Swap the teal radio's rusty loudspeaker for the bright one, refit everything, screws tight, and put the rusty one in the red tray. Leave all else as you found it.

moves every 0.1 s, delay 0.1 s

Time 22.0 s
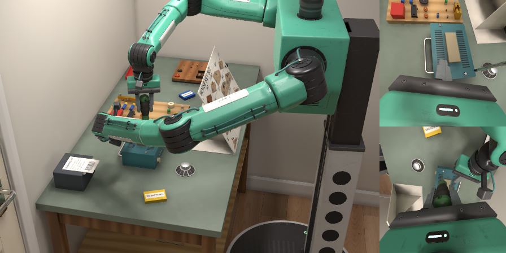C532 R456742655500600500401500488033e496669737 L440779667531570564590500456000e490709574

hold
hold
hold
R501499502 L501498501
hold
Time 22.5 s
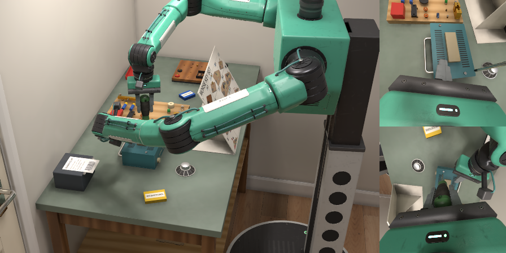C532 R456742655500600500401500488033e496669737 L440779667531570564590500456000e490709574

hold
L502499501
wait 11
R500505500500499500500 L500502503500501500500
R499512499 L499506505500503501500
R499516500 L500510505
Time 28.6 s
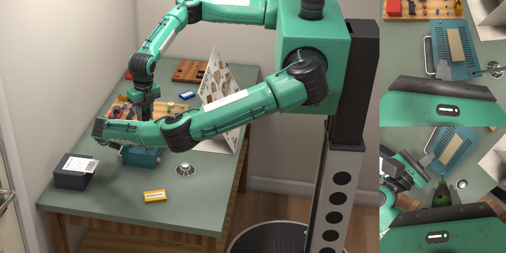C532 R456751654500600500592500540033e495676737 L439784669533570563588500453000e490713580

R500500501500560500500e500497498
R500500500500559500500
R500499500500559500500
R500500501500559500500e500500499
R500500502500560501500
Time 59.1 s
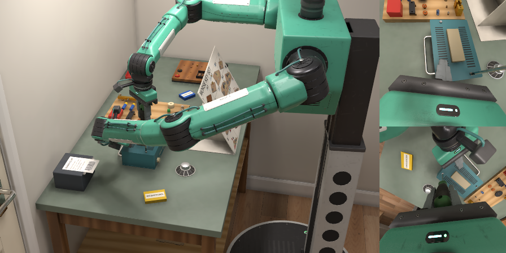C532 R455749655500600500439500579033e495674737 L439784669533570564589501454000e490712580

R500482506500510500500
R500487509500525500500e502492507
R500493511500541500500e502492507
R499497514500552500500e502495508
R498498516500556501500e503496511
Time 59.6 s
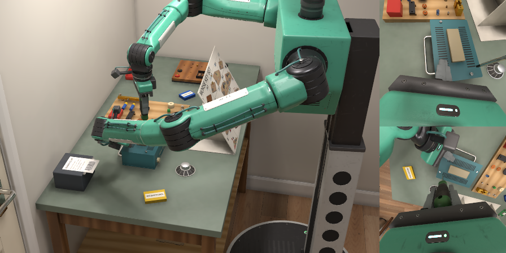C532 R455743659500600500491500600033e496670741 L439784669533570564589501454000e490712580

R498499518500557501500e503495511
R499499518500557500500e503497511
R499499517500558500500e504497512
R499499517500558500500e504495511
R499499517500557500500e504496511
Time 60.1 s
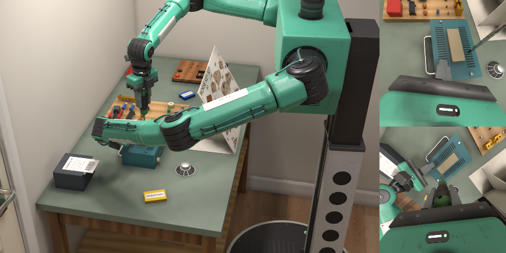C532 R454743668500600500582500557033e498667747 L439784669533570563589501454000e489712580

R498498518500558500500e504496511
R498498518500558500500e505495512
R499499517500558501500e504493509
R499499517500557500500e504495509
R498498516499557500500e504495509
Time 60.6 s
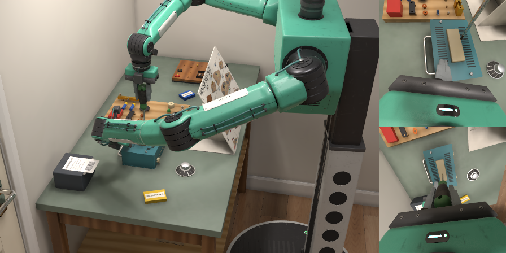C532 R453743678500600500589500455033e501663754 L439784669533570563589501454000e489712580

R498499517500557500500e504495508
R499499517500558500500e504495508
R499499516500558500500e505495509
R499499517500557501500e504494507
R499499517500557501500e505494508
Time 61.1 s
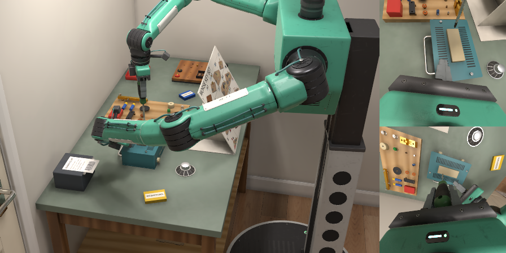C532 R452742686500600500504500400033e504660759 L439784669533570563589501454000e489712580

R498498517500558500500e505494508
R498498516499557500500e504494506
R499499516500557500500e504493505
R499499517500558500500e505493506
R499499517500557500500e504494505
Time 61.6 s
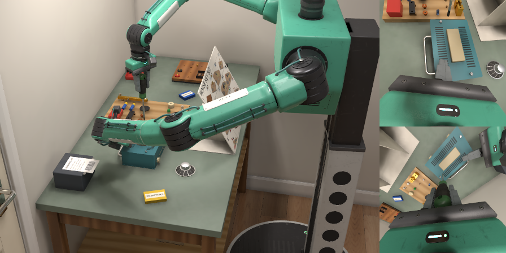C532 R450742695500600500414500449033e507655763 L439784669533570563589501454000e489712580

R499500514500552501500e503495504
R499501511500544501500e502496502
R499505507500527500500
R500508504500513500500
R500506502
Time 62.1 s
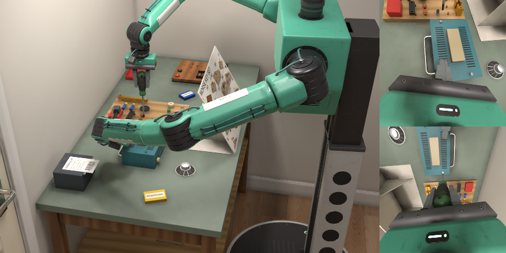C532 R450744700500600500401500511033e508654765 L439784669533570563589501454000e489712580

R501502501500501500500
hold
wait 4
R499499499
hold
R500500500
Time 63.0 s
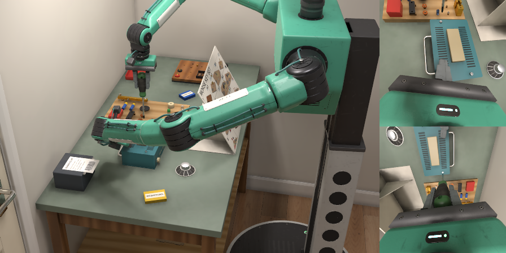C532 R450744700500600500401500512033e508654765 L439784669533570563589501454000e489712580

hold
hold
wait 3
R501504501500502500500
R501509501500503500500
R501513502
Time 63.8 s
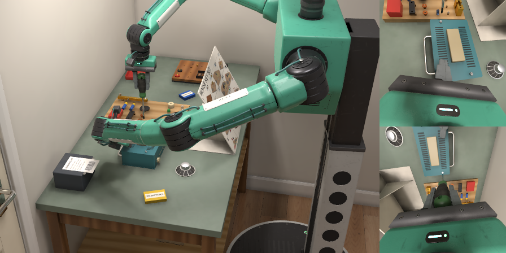C532 R450746701500600500401500514033e508655765 L439784669533570563589501454000e489712580

R500514502500501500500
R500513501
R500511500500497500500
R500508500500476500500e497506497
R500505500500454500500e498509500
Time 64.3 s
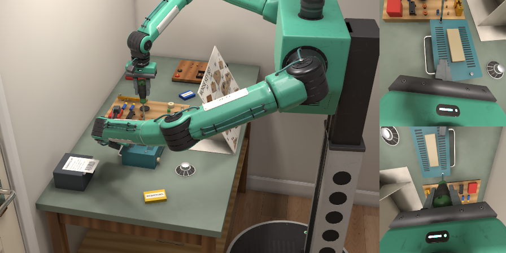C532 R450752701500600500400500501033e507659764 L439784669533570563589501454000e489712580

R500505500500443500500e499511502
R500505501500441500500e499513503
R500505501500441500500e499511502
R500505501500440500500e499511502
R500505500500440500500e499513502
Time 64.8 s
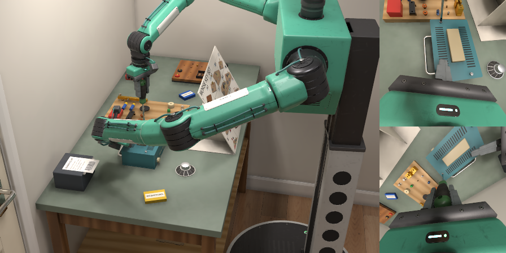C532 R450752701500600500451500413033e507662766 L439784669533570563589501454000e489712580

R500505500500441500500e499510501
R501504500500441500500e499510501
R501504500500440500500e499509501
R501504500500440500500e500509502
R501504500500441500500e498509499
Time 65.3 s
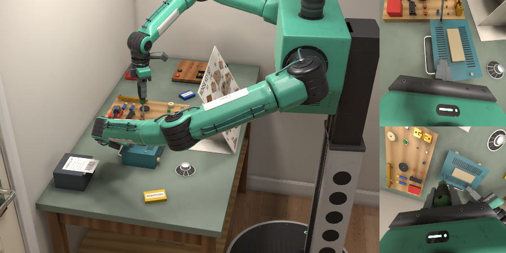C532 R450753701500600500554500416033e507666768 L439784669533570563589501454000e490712580

R501504501500440500500e499507500
R501504501500440500500
R501504501501440500500
R500504501501441500500e499509500
R500504501500441500500e498506498
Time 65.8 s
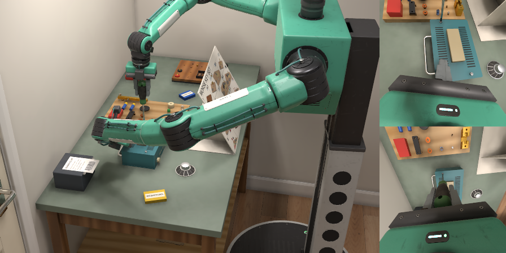C532 R450753701500600500599500510033e507669769 L439784669533570563589501454000e490712580

R500504501500441500500e499505499
R501504501501440500500e499506499
R501504501501441500500e499505499
R501504501500440500500e500506501
R500504501500440500500e500508501
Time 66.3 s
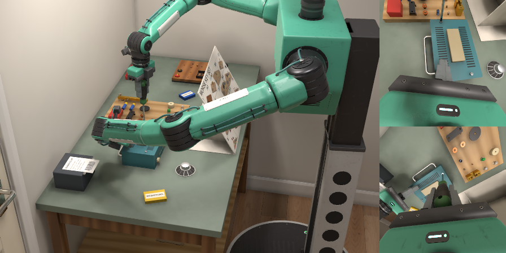C532 R450752701500600500537500593033e507670769 L439784669533570564589501454000e490712580

R500504501500440500500e499506499
R500504501500445500500e499506499
R500504501500465501500
R501504500500487501500
hold
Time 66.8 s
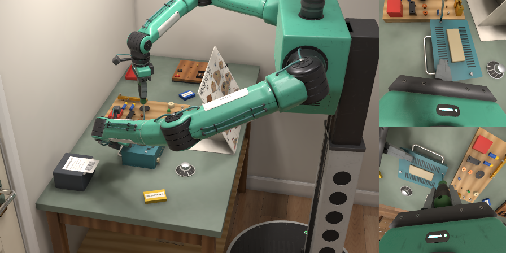C532 R450752701500600500464500593033e508672770 L439784669533570563589501454000e490712580

R500504500
R500503501500501500500
R500499500500503500500
R501495500500509500500
R501494500500528500500
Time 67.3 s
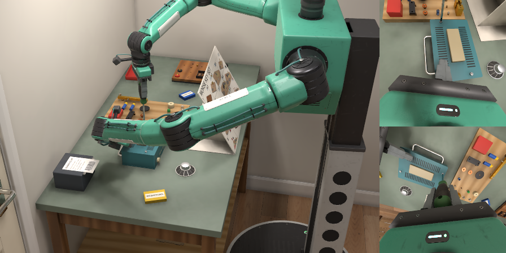C532 R450752701500600500469500595033e508671770 L439784669533570563589501454000e490712580

R501496500500548500500e499496498
R501499499500558500500e498495496
R500499499500560500500
R500500499500559500500e498498496
R499499499500559500500
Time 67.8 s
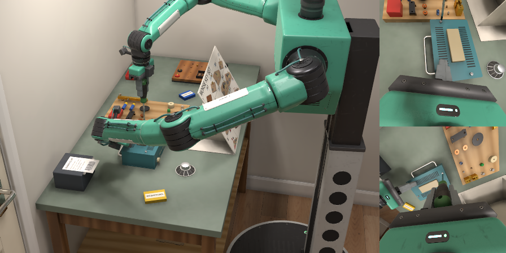C532 R450751701500600500563500577033e508669769 L439784669533570563589501454000e489712580

R500499499500559500500e498497496
R500500500500560500500
R500500500500559500500e499495497
R500500500500559500500
R499499500500559500500e498494495
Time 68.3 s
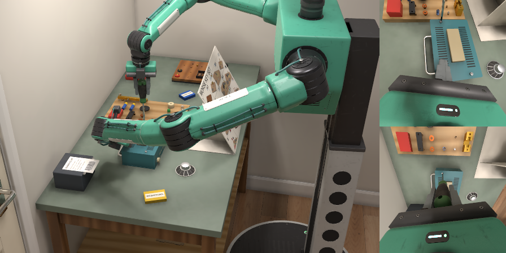C532 R450751701500600500598500479033e507667768 L439784669533570563589501454000e489712580

R499500501500560500500
R500499501500559500500
R501499501500559500500e499496497
R500499501500559500500
R500499500500559500500e498495495
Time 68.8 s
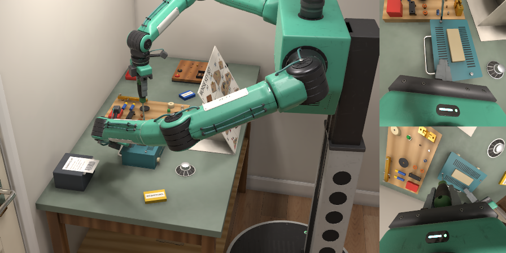C532 R450751701500600500525500403033e507664767 L439784669533570563589501454000e489712580

R500500500500559500500
R501499501500558501500e499495497
R501500501500560501500e499493496
R501499500499560500500
R501499500499559500500e499494496
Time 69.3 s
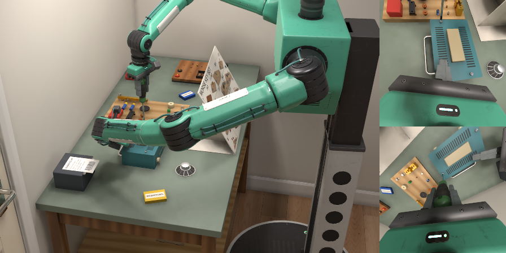C532 R450751701500600500425500434033e507660766 L439784669533570563589501454000e490712580

R501500501500555500500
R500504500500535500500
R500508500500508500500
R500507500500477500500e498506498
R500504500500453500500e498507499
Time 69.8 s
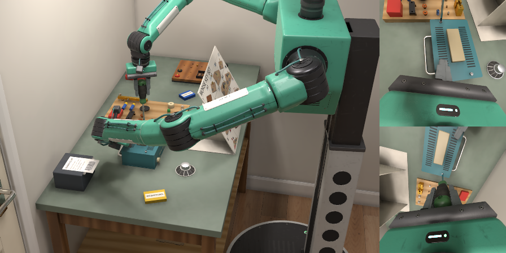C532 R450752701500600500406500466033e507659765 L439784669533570563589501454000e489712580

R500504500500443500500e499511502
R500504500500440500500e499514503
R500504500500439500500e499512502
R500504500500438500500e499509501
R500504500500438500500e499510501
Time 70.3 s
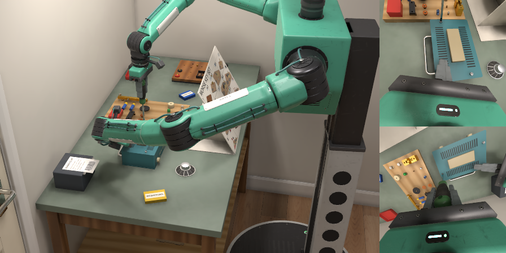C532 R450752701500600500485500401033e507663766 L439784669533570563589501454000e490712580

R500504500500439500500e499510501
R500504500500439500500e500509502
R501504500500439500500e500509502
R501504500500438501500e499510501
R501504500500439500500e500510502
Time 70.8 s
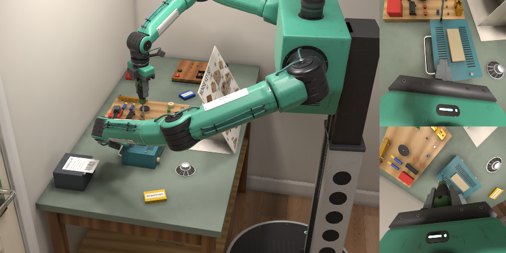C532 R450752701500600500582500443033e507666767 L439784669533570563589501454000e489712580

R501504500500439500500e499507500
R501504500500439500500e500506501
R501504500500439500500e499508500
R501504500500439500500e501509503
R501504501499439500500e501508503
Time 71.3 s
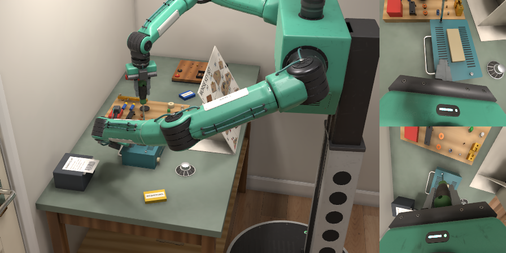C532 R450752701500600501588500548033e507668768 L439784669533570563589501454000e490712580

R501504501499439500500e501508503
R501504501500438500500e500507501
R501504500500438500500e500507501
R501504501500438500500e500507501
R501504501500444500500e500508501
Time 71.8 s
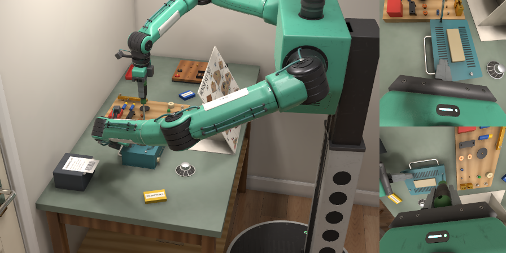C532 R450752701500600500495500600033e507670769 L439784669533570563589501454000e490712580

R501504501500464500500e499505499
R500504500500486499500e498503497
hold
R501504500500499500500
hold
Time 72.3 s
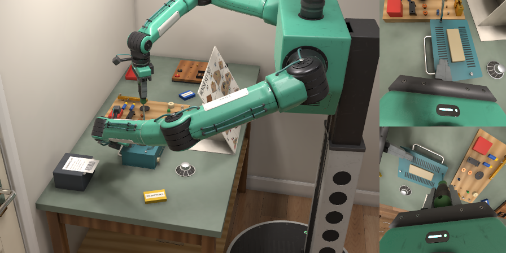C532 R450752701500600500464500593033e508671770 L439784669533570564589501454000e489712580

hold
R501499500500502500500
R501495500500509500500
R500494500500528500500
R500497499500548500500e498496496
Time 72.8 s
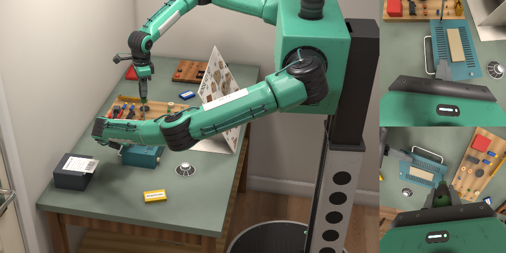C532 R450751701500600500482500598033e508670770 L439784669533570563589501454000e489712580

R501499499500558500500
R500499499500559500500
R500499500500559500500e498497496
R500500500500560500500
R500499499500560500500e498497496
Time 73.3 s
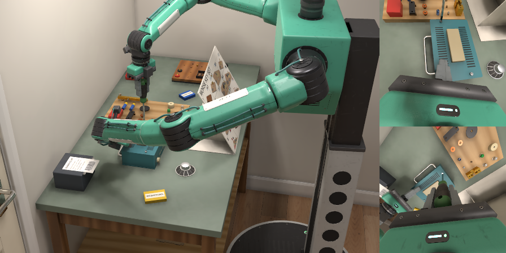C532 R450751701500600500579500561033e507668769 L439784669533570563589501454000e489712580

R500500499500559500500
R500499500500559501500e499495497
R500500501500560500500
R499499500500559500500e498494495
R499499500500560500500
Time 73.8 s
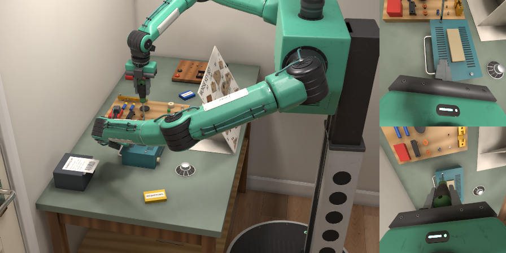C532 R450751701500600500591500458033e507665768 L439784669533570563589501454000e489712580

R500499500500559501500e499495497
R501501501500559500500
R500499501499559500500e499496497
R500499500499560500500
R500499500500560500500e499494496
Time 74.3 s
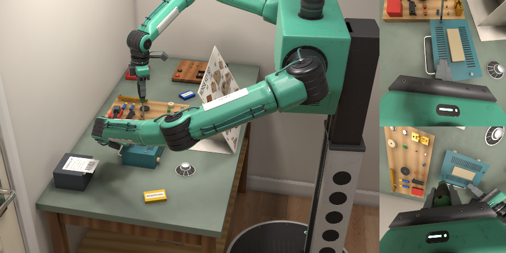C532 R450751701500600500504500400033e507663767 L439784669533570563589501454000e489712580

R501500500500560500500
R500499501500559501500e499491495
R501500501500559500500
R501499500500559500500
R501501500500555500500e498495494
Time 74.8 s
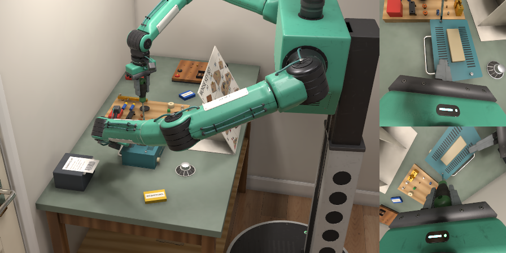C532 R450751701500600500413500451033e507659765 L439784669533570563589501454000e490712580

R500503500500535501500
R500506500500508500500
R501506500500477500500
R500505500500453500500e498511501
R500504500500443500500e499510502
